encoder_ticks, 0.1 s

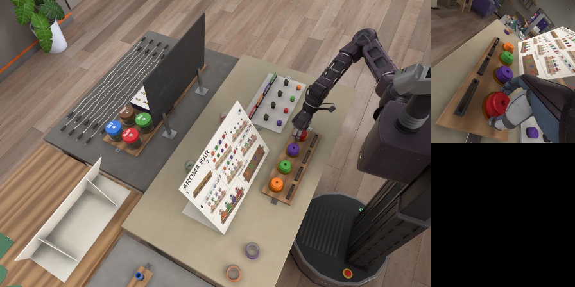R joints 91 67 -119 132 73 -33 -2, 346 -131 39, -2 -2 -100, 35 94 -2, 53, tips 13 8 105, 20 73 105, 6 74 105, -9 36 47, -19 35 43. Torso joints 663. Base. Camera 281 711 1201, 28 -47 -83, -91 -41 -8
3080,2806,693,3546,2878,1668,2020,53,13,8,105,20,73,105,6,74,105,-9,36,47,-19,35,43,663,0,0,2048

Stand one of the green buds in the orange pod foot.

3080,2806,693,3545,2879,1668,2020,54,13,6,105,20,73,105,6,73,105,-9,35,50,-19,34,45,663,0,0,2048
